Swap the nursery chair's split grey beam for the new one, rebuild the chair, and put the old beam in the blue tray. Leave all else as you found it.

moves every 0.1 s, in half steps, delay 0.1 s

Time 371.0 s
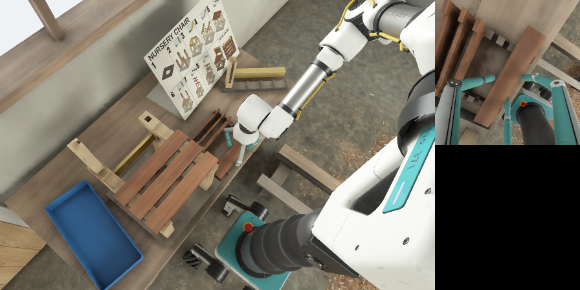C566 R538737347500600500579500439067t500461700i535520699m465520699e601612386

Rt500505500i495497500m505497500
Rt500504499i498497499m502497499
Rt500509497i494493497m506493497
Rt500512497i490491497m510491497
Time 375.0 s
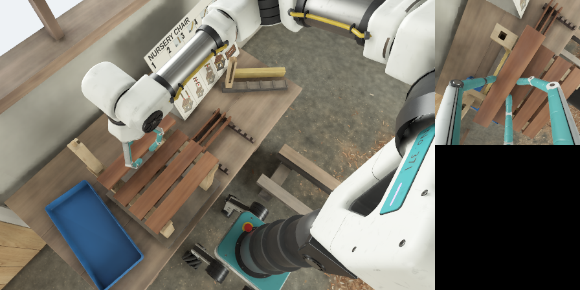C566 R460679320501600500579500439048t500465699i522517698m478517698e533595374

hold
hold
hold
R500498497
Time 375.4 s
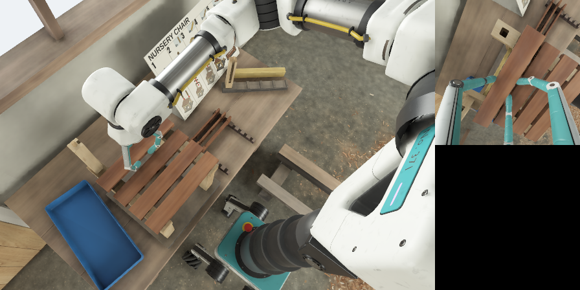C566 R460681320500600500579500439048t500465699i522517698m478517698e533596373

R500502497
R500508500
R500512500
R500512500
R500510497
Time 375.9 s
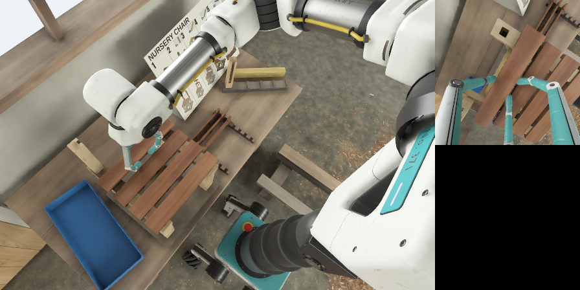C566 R460682320500600500579500439048t500465699i522517698m478517698e533597373

R500510497
R500510497
R500512497
R500512497
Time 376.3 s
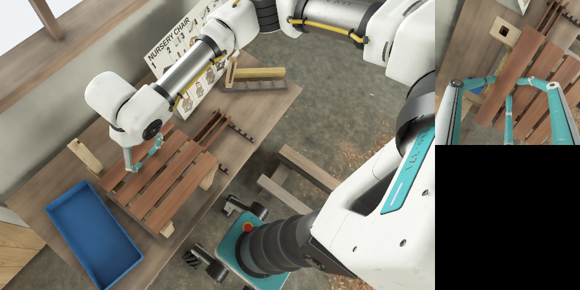C566 R460684320500600500579500439048t500465699i522517698m478517698e533598372

hold
hold
hold
R500498497t500509498i496495499m503495499
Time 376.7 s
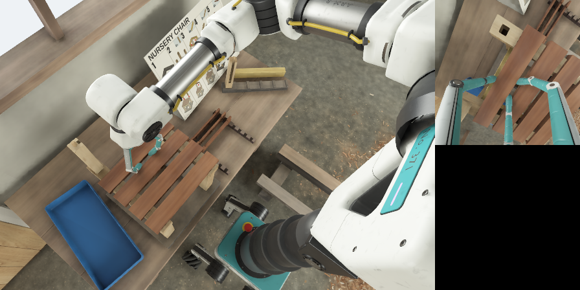C566 R459686320500600500579500439048t500464699i522517698m478517698e533599372

R499498498t500503500i499498500m501498500
Rt500499500i501500500m499500500
Rt500499500i501501500m499501500
Rt500498500i502501500m498501500
Rt500498500i503501500m497501500
Rt500497500i504502500m496502500
Rt500499500i505502500m496502500
Rt500501500m495502500
R502494499t500502500i505502501
R504480502i506502501m494502501
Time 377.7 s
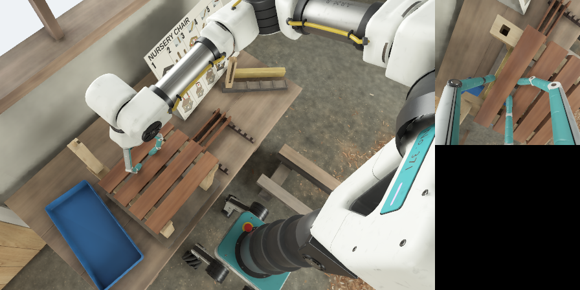C566 R459686320500600500579500439052t500461699i523518697m477518697e533599372

R510466510t500502500i507499502m495498502
R523462530500504500500t500505500i506498502m497497502
R539464556500510500500i503499501m501497501
R556470583499518498500t500505500
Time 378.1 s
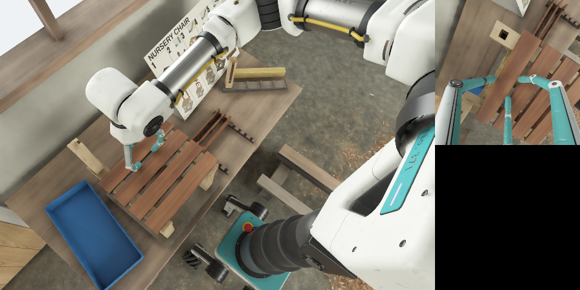C566 R461682322500600500579500439056t500464699i530517699m472517699e535597374

R567472599499524498500t500503499i495497499m503498499
R576476608499526498500t500507498i489493498m509495498
R577480610500528500500t500501500i497499500m500500501
R577488610500526500500t500503500i498499500m502498500e605476556
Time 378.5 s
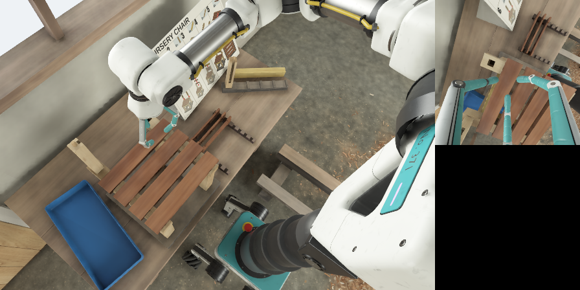C566 R472677340500600500570500429040t500472698i522513698m479513698e553593387

R576496608502526499500t500497501i504503501m495503501
R576504608502526499500t500498501
R576512608502528499500m497502501
R579516609500528500500
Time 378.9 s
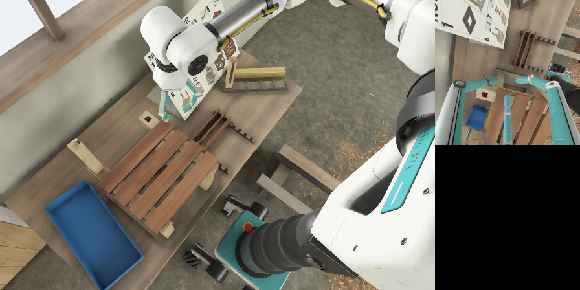C566 R485677358500600500558500419047t500470699i526515699m474515699e570590395

R580516610500528500500
R581514612500528500500
R581514612502528499500
R581514612502528499500
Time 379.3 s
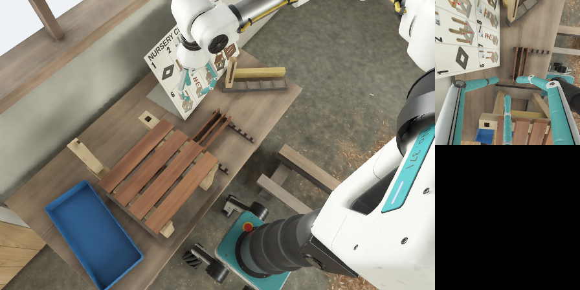C566 R498680377500600499544500410048t500469700i526515699m474515700e588587398

R581514612502528499500e585474506
R581516612500528500500e580474503
R581516612500528500500e573474500
R583518611500528500500
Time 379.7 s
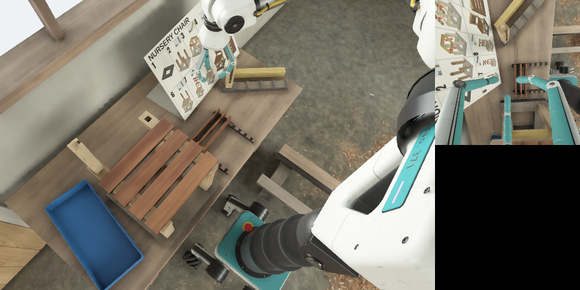C566 R510683394500600500531500405048t500469700i526515699m474515700e598584398

R581518609502526499500
R575520599502524499500
R563522586500518500500
R544526559500512500500
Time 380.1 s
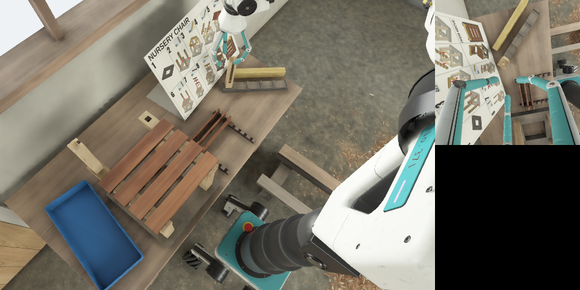C566 R523686412500600499516499401048t500469700i526515699m474515700e608581398

R527528535
R512520514
hold
hold
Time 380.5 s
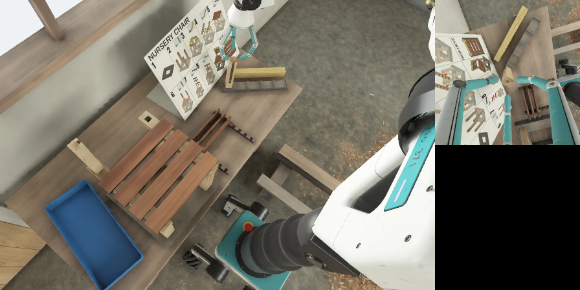C566 R529691420500600499511499401048t500469700i526515699m474515700e610582397

hold
hold
R499516496
R499536496503500500500
R501550494
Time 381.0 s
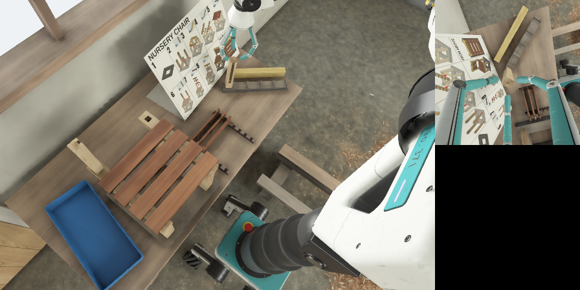C566 R529692420500600499511499401048t500469700i526515699m474515700e610582397

R501550494
R501534494
R499516496
hold
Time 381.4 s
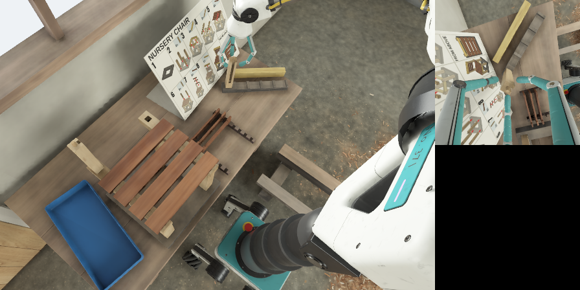C566 R529700420500600500511500401048t500469700i526515699m474515700e608586397

Rt500503500i498499501m502498500
Rt500509500i494496501m507496500
Rt500512500i490494500m510494500
Rt500513500i489493500m511494500
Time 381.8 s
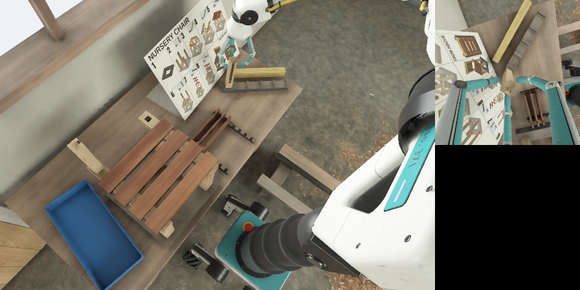C566 R529701420500600500511500401037t500476700i522513700m478513700e608586397

Rt500502500i498499500m502499500
Rt500503498i494497497m506497497
Rt500506497i488494495m511494495
Rt500510497i486492495m514493495
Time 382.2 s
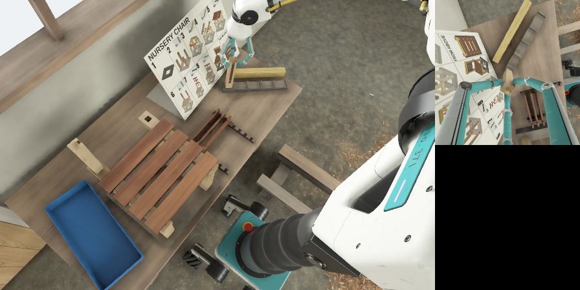C566 R529701420500600500511500401025t500483699i517509699m483509699e608586397

hold
hold
Rt500506498i486494496
hold
hold
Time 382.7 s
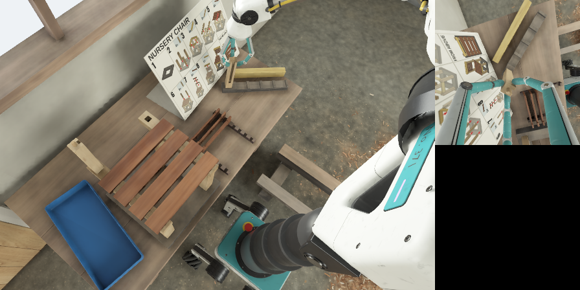C566 R529701420500600500511500401023t500484698i517508699m483509699e608586396

R500482497t500507497i485494495m515493495
R499468498t500508497i484494495
R499454498
R497448495t500507498m516494495
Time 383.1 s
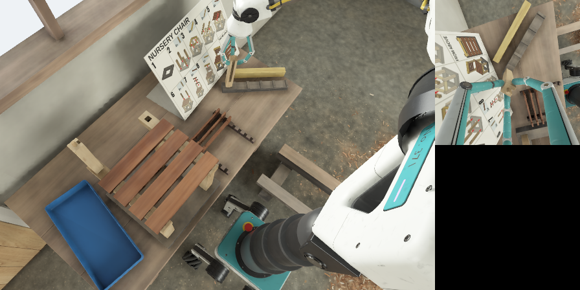C566 R529698420500600500511500401023t500485698i517509699m483509699e609586397

R486438483500504500500
R473428468500510500500e497476507
R454418449500516500500
R441410434500522500500
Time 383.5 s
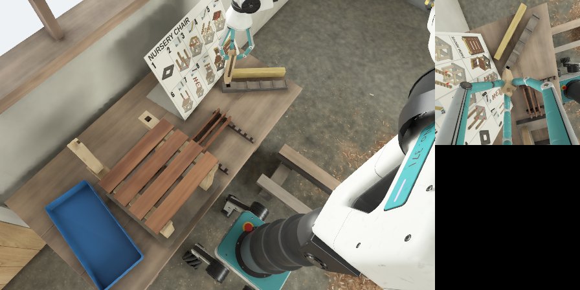C566 R526688417500600500508501400023t500485698i517509699m483509699e610582397

R433408425499526498500
R430406422499528498500i483495494
R431400426499528498500
R435396428500526500500
